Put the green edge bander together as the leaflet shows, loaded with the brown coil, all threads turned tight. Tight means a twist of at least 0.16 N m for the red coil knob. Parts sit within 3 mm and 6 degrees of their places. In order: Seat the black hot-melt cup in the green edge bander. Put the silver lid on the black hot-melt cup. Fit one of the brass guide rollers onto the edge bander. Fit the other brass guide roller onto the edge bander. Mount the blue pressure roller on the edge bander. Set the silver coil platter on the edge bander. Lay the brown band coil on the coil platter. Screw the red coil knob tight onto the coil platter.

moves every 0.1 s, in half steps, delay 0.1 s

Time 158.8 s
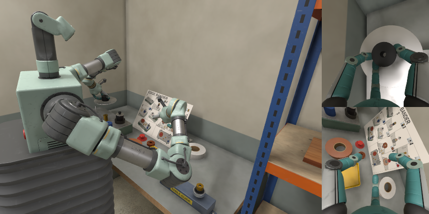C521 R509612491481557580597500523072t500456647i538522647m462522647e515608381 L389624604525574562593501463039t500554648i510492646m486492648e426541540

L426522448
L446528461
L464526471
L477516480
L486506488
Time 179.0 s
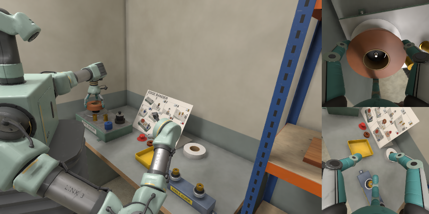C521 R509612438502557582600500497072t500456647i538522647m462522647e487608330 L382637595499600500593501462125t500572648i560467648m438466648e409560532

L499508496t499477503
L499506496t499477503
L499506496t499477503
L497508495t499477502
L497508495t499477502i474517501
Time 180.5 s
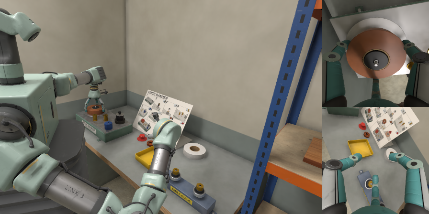C521 R509612438502557582600500497072t500456647i538522647m462522647e487608330 L382645595499600500593501462125t500572648i560467648m439466648e408565532

Lt499476502
Lt499476502
Lt499477503i475517501
L499494498t499478503
Lt499478503
Lt499476502i475516501
Lt499476502
Lt499476503
Lt499477503m530522501
Lt499477503
Lt499476502
L499496496t499482503i481512502m522516502
Lt500494501i494504501m507505501
Lt500501500i501500500m499500500
Lt500502500i502499500m498499500
Lt500503500i503499501m498499501
Lt500504500i503498501m497498501
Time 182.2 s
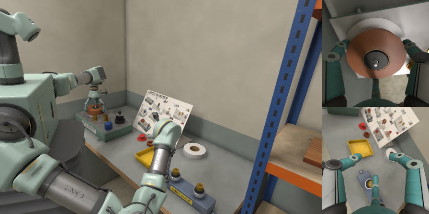C521 R510612438502557582600500497072t500456647i538522647m462522647e487608330 L382645595499600500593501462132t500576647i564465649m435464648e408566532

Lt500507500i506496500m495496500
Li505495499m495496499
Lt500503499i504496498m497497498
Lm498498499
L499494498i502499499
L497486497
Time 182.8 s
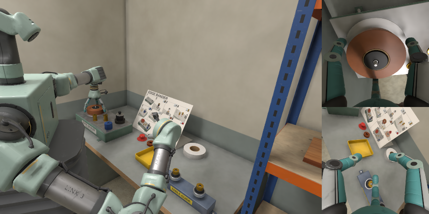C521 R509612438502557582600500497072t500456647i538522647m462522647e487608330 L382645595499600500593501462142t500582647i570460647m430460647e408566532

L497476497
L497458495i500499500
L499442496
L499432496
L499432498
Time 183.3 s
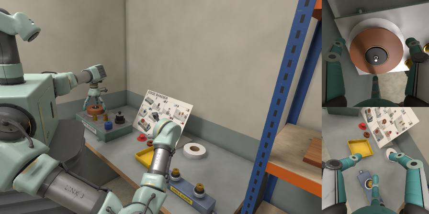C521 R509612438502557582600500497072t500456647i538522647m462522647e487608330 L382639595500600500593501462142t500582646i571459647m429459647e409560532

L499442498
L499454498
hold
L499484498
hold
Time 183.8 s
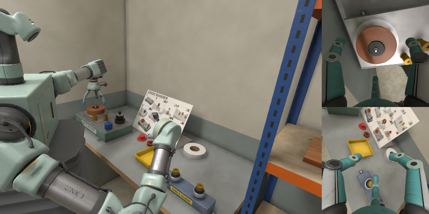C521 R509612438502557582600500497072t500456647i538522647m462522647e487608330 L382629595500600500593501462142t500582646i571459647m429459647e409555532

hold
hold
L509496490500498500500t500495501i497502500m504502500
L519494482t500487501i490506500m510506500
L538490472500496500500t500488500m509505499
L552486463500496500500t500491499i491505499m508505499
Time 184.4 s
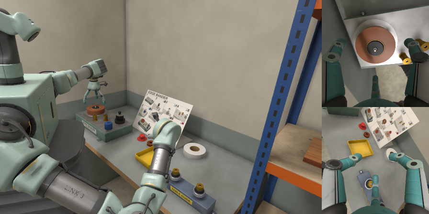C521 R509612438502557582600500497072t500456647i538522647m462522647e487608330 L384629594499600500593501463131t500573648i564463647m436463648e413554530

L572482452500494500500t500494499i491505499m509505499
L584480442500494500500t500495500i491506500m510505500
L597478433500492500500t500495500i490506500m510506500
L604478429500492500500t500494500i489506500m511506500
L609478426500492500500t500493500i490506500m510506500
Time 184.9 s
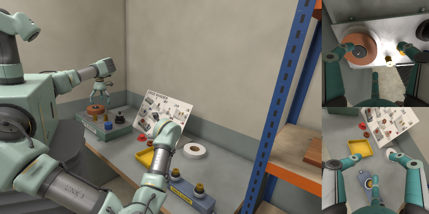C521 R510612438502557582600500497072t500456647i538522647m462522647e487608330 L400626584499600500594501467103t500563647i550471647m450471647e430550520

L611478424498492500500t500492500i490506500m510506500e585474422
L611482424498490500500t500491500i490506500m510506500e577474422
L611488424498490500500t500491500i490506500m510506500
L611498426500490500500t500491500i490506500m510506500
L611506424500492500500t500490500i496503500m504502500
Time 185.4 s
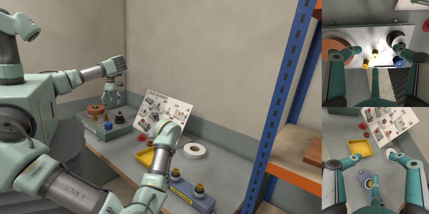C521 R510612438502557582600500497072t500456647i538522647m462522647e487608330 L423623569499600500596501473072t500550647i535480647m465480647e447545503

L611512426500492500500t500488500i496503500m504502500
L609518426500492498500t500488500
L606530427500490498500t500496499i492505498m508505498
L602542430500492498500t500497500i499500500m501501500
L596560435500492500500t500494499i493503498m507504498
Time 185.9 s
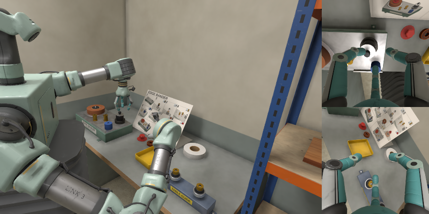C521 R510612438502557582600500497072t500456647i538522647m462522647e487608330 L446627554500600500598500480051t500537646i528485646m472484646e458547486

L589574439498492500500t500486497i486507495m513508495
L584584442t500499501i502499501m498498501
L581586446500494500500t500504501
L576584449500494498500
L570578451500494498500
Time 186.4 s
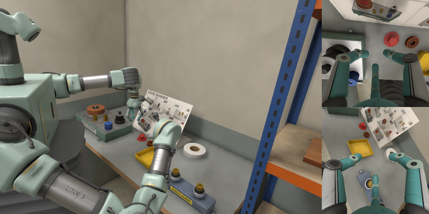C521 R510612438502557582600500497072t500456647i538522647m462522647e487608330 L465643542499600500599501484047t500533647i527485646m473484646e464559476

L555572460500494498500i502499500
L543562469m499500500
L528550480
L518536486
L508520492
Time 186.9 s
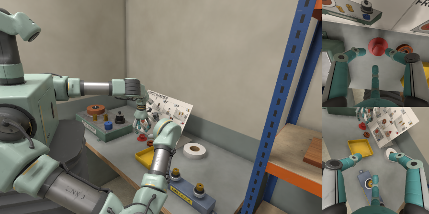C521 R510612438502557582600500497072t500456647i538522647m462522647e487608330 L475657535500600500599500487052t500534646i529483647m471483647e465568472

hold
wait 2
L496498499
hold
L496498501
L495498503
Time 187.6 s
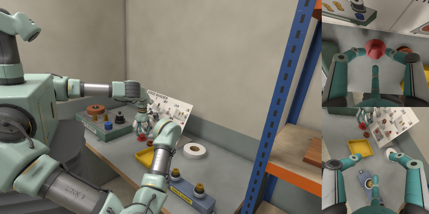C521 R510612438502557582600500497072t500456647i538522647m462522647e487608330 L476659535500600500599500487052t500534646i529483647m471483647e465569472

hold
hold
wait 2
L499504498
L499512498
L500522498
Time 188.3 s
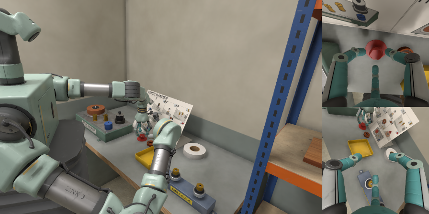C521 R510612438502557582600500497072t500456647i538522647m462522647e487608330 L476660535500600500599500487052t500534646i529483647m471483647e465570473

L500526498
L500526498
L500520498
L499512498
hold
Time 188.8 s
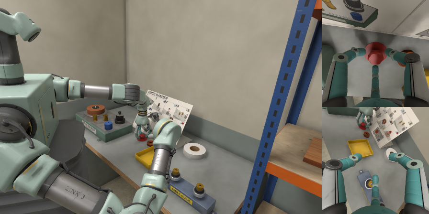C521 R510612438502557582600500497072t500456647i538522647m462522647e487608330 L476665535500600500599500487052t500534646i529483647m471483647e464574474

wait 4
L499496498
hold
L500494498
hold
hold
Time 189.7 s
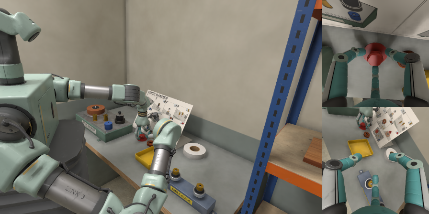C521 R510612438502557582600500497072t500456647i538522647m462522647e487608330 L477666535500600500599500487052t500534646i529483647m471483647e464574473

hold
Lt500496500i496502500m504502500
Lt500488500i490506500m511506500
Li490506500m511506500
Lt500492500m507504500
Lt500498498i494503497m506504497
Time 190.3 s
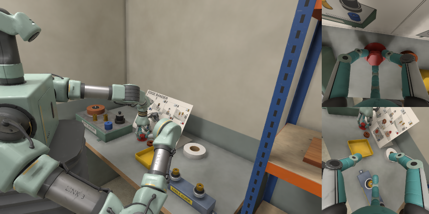C521 R510612438502557582600500497072t500456647i538522647m462522647e487608330 L477665535500600500599500487036t500525647i523487648m477487648e464574473

Lt500492495i487507493m513508492
Lt500486493i481511489m520511489
Li482510491m519510490
Lm518509491
L497486497
L496472499
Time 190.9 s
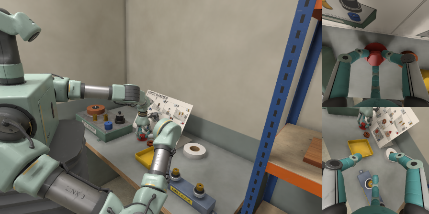C521 R510612438502557582600500497072t500456647i538522647m462522647e487608330 L477665535500600500599500487034t500525646i522488646m478488646e464574473

L496450501500498500500
L491434504500496500500e503454503
L476416513500490500500e502438509
L460406521500484500500
L440400533500478500500
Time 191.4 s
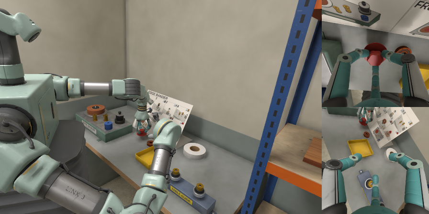C521 R510612438502557582600500497072t500456647i538522647m462522647e487609330 L474653537500600500600500492034t500525646i522488646m478488646e465563473

L428398542500472500500
L420400548500470500500
L418400550500468500500
L416402549500468502500
L415404551500466502500
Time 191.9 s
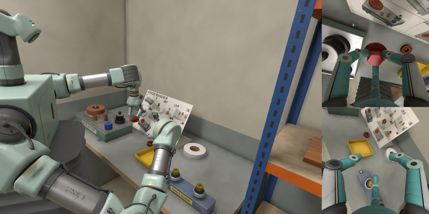C521 R510612438502557582600500497072t500456647i538522647m462522647e487609330 L459632547500600500599500513034t500525646i522488646m478488646e461549480

L409414554500464502500
L401428558500462500500
L394448563500460500500
L389468566500456500500
L386486569500456500500
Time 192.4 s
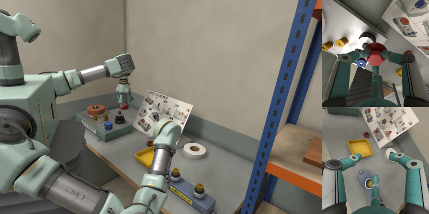C521 R509612438502557582600500497072t500456647i538522647m462522647e487609330 L439619559500600500592500539034t500525646i522488646m478488646e453540493

L384500568500454500500
L384510568500454500500
L384516568502454500500
L384518568502456500500
L384520568502456500500
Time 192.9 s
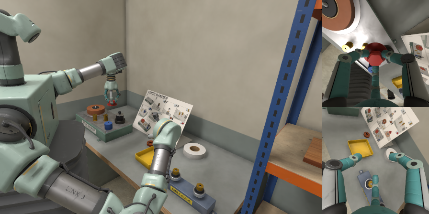C521 R509612438502557582600500497072t500456647i538522647m462522647e487609330 L415621574500600500574500567034t500525646i522488646m478488646e439543511

L387520567500456500500e411524579
L387520567500456500500
L392518564502456500500
L399520560502460500500
L416522549502466500500
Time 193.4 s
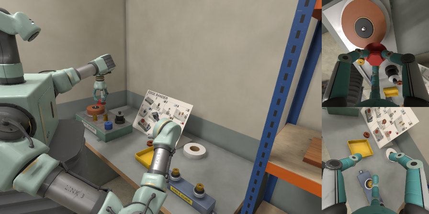C521 R509612438502557582600500497072t500456647i538522647m462522647e487608330 L393626588500600499550501587034t500525646i522488646m478488646e420548526

L433526537502474500500
L453524525502482500500
L468522515502488500500
L482512508
hold
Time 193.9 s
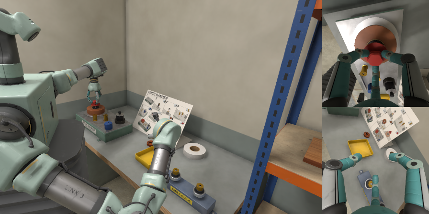C521 R509612438502557582600500497072t500456647i538522647m462522647e487608330 L383632594499600500538501593034t500525646i522488646m478488646e409554532

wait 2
L499496496
hold
L501498496500500498500
hold
L500502498
L499504498
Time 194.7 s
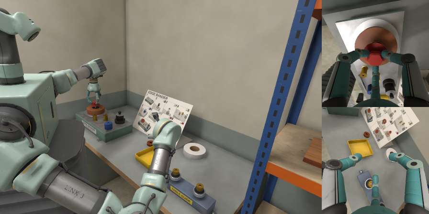C521 R509612438502557582600500497072t500456647i538522647m462522647e487608330 L383632595500600500538500593034t500525646i522488646m478488646e409555532

L499508498i482509491m518508491
L499508498
L499508496
L499508496
L499508496
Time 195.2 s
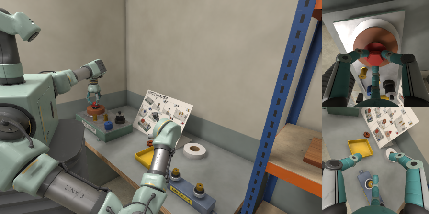C521 R509612438502557582600500497072t500456647i538522647m462522647e487608330 L383634595500600500538500593034t500525646i522488646m479488646e408556532

L499508496
L499506496
L499502496
hold
hold
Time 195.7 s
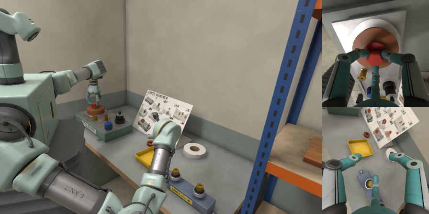C521 R509612438502557582600500497072t500456647i538522647m462522647e487608330 L383636595500600501538500593034t500525646i523488646m479488646e408557532

hold
L499502496499526498500i481508491m517508492
L499502496499556498500
L499502496500594500500
L499502496500620500500e500502498
L499502496500636500500
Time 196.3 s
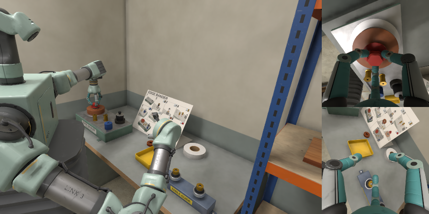C521 R509612438502557582600500497072t500456647i538522647m462522647e487608330 L383636595500600500565500576034t500525645i522488645m479488646e408558532

L499502496500642500500
L499502496500644500500
L499502496500644500500
L499502496500644500500
L499502496500644500500
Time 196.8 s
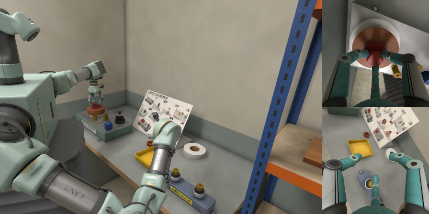C521 R509612438502557582600500497072t500456647i538522647m462522647e487608330 L383636595500600500599500487034t500524645i522487645m478487646e408558532

L499502496500644500500
L499502498500644500500e500508500
L499502498500644500500
L499502498500644498500
L500502498500644498500t500488495i482511492m518509492
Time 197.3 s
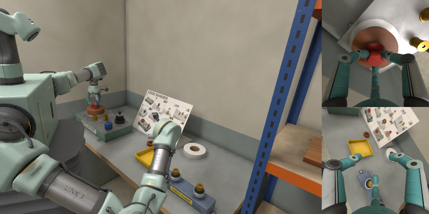C521 R509612438502557582600500497072t500456647i538522647m462522647e487608330 L383636595500600500542500409034t500524645i522487645m478487646e409560532

L500502498500644498500
L500502498502644500500
L501502496502644500500e504508501
L501502496502644500500
L501502496500646500500
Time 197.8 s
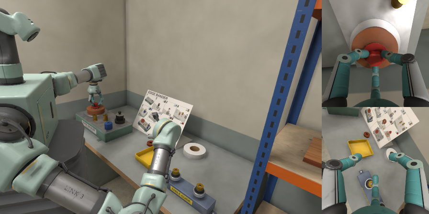C521 R509612438502557582600500497072t500456647i538522647m462522647e487609330 L382636595500600500445500416034t500524645i522487645m478488646e409561532

L501502496500646500500
L501502496500646500500
L501502496500644500500
L503502497500644500500i483511492m519507492
L503502497500644500500
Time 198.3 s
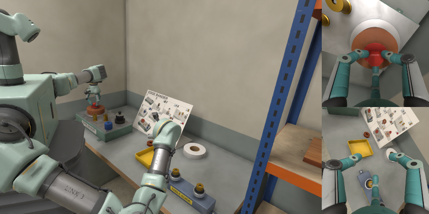C521 R509612438502557582600500497072t500456647i538522647m462522647e487609330 L382636595500600500400500502034t500524645i521487645m478488646e410564532

L501502496500644500500
L501502494500644500500e504516499
L501502494500642500500
L501502494500626498500
L501502496500606498500
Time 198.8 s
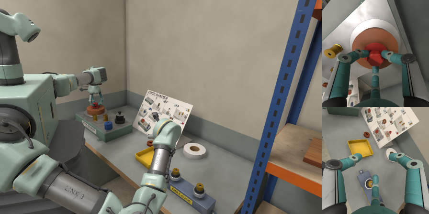C521 R509612438502557582600500497072t500456647i538522647m462522647e487609330 L382636595500600500448500585034t500525645i522488645m478488646e411566531

L501500496500568498500
L501500496500536500500
hold
hold
hold
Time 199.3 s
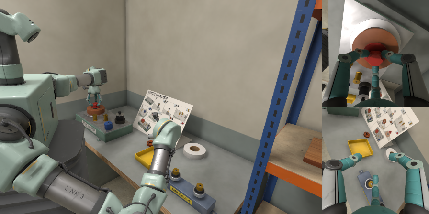C521 R509612438502557582600500497072t500456647i538522647m462522647e487609330 L383636595500600500484500599034t500525645i522488646m478488646e411567531

L499496498
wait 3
L499500496t500489496i484508493m515506494
L499502494500498500500t500495499i493504498m507503498
L499502494500496500500t500501500i501500500m499500500
L501502494500490500500t500502500i502499500m499499500
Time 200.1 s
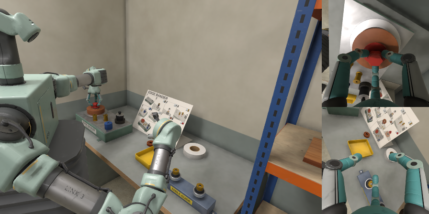C521 R509612438502557582600500497072t500456647i538522647m462522647e487609330 L383636595500600500483500599036t500526646i523488646m478488646e411567531

L499502496500472500500i502498500m498498500
L499500498500450500500
L499498498500416500500
L499496496500388500500
L499494496500370498500
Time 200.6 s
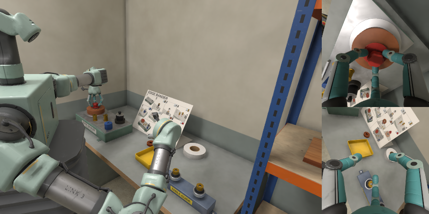C521 R509612438502557582600500497072t500456647i538522647m462522647e487609330 L383637595500600500445500584040t500528646i525486646m476486646e411567531

L497494495500362498500t500500499
L499496498499362498500
L499496496498360500500
L499496498498360500500
L499496498500360500500t500499500e497486503
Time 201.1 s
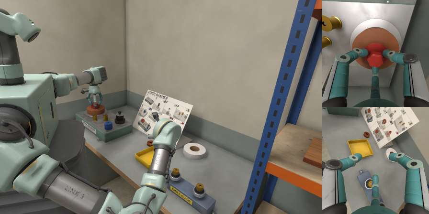C521 R509612438502557582600500497072t500456647i538522647m462522647e487609330 L383636595501600500400501501041t500528645i525486646m476486646e410564532

L499498498500360500500
L499496498500360500500
L499496496498360500500
L499496496498360500500
L499496496498360500500
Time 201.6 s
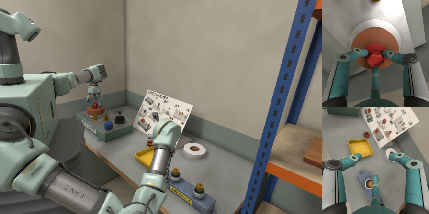C521 R509612438502557582600500497072t500456647i538522647m462522647e487608330 L383637595501600500444500417040t500528645i525486646m476485646e410562532

L499496498500360500500
L499496498500360500500
L499496498500360500500m501501500
L499496496500362500500e495490503
L499496496500362500500
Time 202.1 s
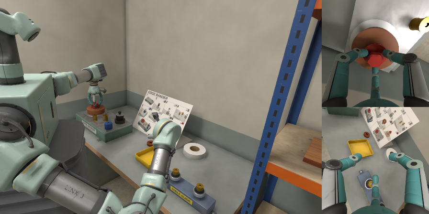C521 R509612438502557582600500497072t500456647i538522647m462522647e487608330 L383637595500600500539500408040t500527645i525486646m476486646e409560532

L499496496500360500500
L499498498500360500500
L499496498500360500500
L499496498500360500500
L499496498500360500500m499500500
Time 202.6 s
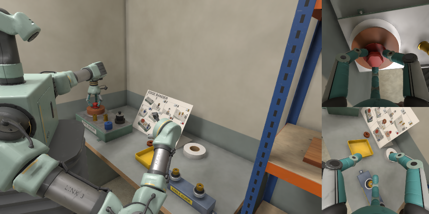C521 R509612438502557582600500497072t500456647i538522647m462522647e487608330 L383637595500600500598500482040t500527645i525486646m476486646e409559532

L499496498500362500500
L499496498500378498500t500501501
L499496496500400498500i500499500m499499500
L499496496500436500500t500501501
L499496496500466500500
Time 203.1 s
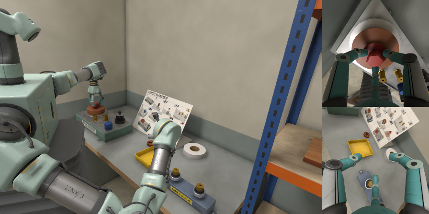C521 R509612438502557582600500497072t500456647i538522647m462522647e487608330 L383637595501600500581499559042t500529646i525486646m475485646e409558532

Lt500501500m499500500
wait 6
L499496496
hold
hold
hold
L499496498500502500500t500496500i497502500m504502500
